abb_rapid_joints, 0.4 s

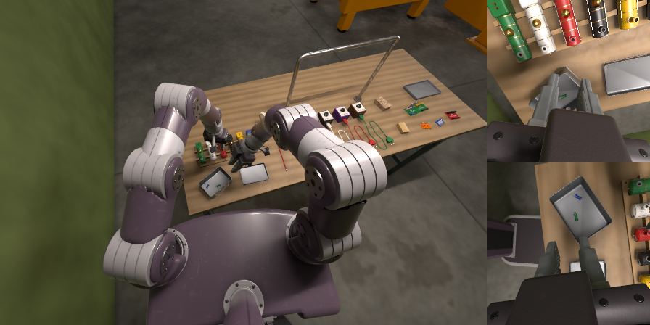R joints -10 22 78 51 50 43 -134, 401 -10 196, -12 51 -85, 98 22 -1, 28. L joints -17 63 6 82 0 26 0, 521 46 179, 6 -2 -100, -29 -96 0, 28. Torso joints 900. Camera 8 -8 957, 47 -6 -88, -12 -99 0
T_ROB_R: MoveAbsJ [-10.1,22.1,78.3,50.6,50.1,43.0,-134.1], vmax, fine, tool0;
T_ROB_R: g_MoveTo 27.7;
T_ROB_L: MoveAbsJ [-17.2,62.9,5.6,81.8,-0.1,25.9,0.2], vmax, fine, tool0;
T_ROB_L: g_MoveTo 27.6;
Set_torso [899.9];

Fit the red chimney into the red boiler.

Stop;
